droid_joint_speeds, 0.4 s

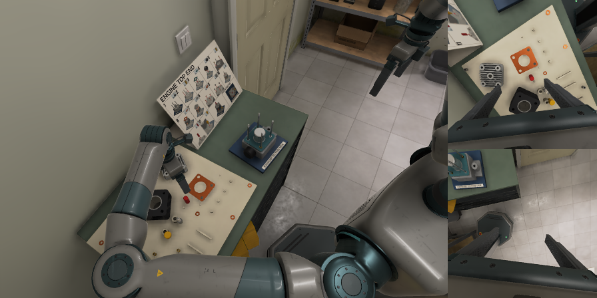R joints 159 -16 130 133 35 50 109, 353 -400 328, 0 0 -100, 0 -100 0, 128. L joints 101 54 -101 100 -84 86 -47, 607 351 166, 0 -1 -100, -100 4 0, 118. Torso joints 743. Base. Camera 168 412 988, 44 -27 -86, -62 -78 -6

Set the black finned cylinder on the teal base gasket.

[0.00, 0.00, 0.00, 0.00, 0.00, 0.00, 0.00, 0.00, -0.10, 0.17, 0.02, -0.23, -0.08, -0.02, -1.12, 0.07, 0.000, 0.000, 0.000, 0.000]
